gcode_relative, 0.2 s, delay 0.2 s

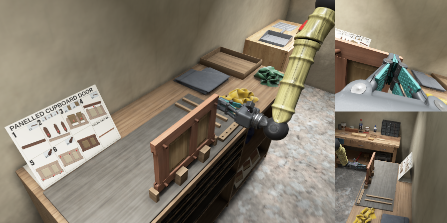R 796 -85 294, 94 -33 0, -33 -94 0, 0. Base. Camera 680 794 918, 30 -73 -61, -93 -38 0

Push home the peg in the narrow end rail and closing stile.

G91 G1 X-1.8 Y0.5 Z-0.2
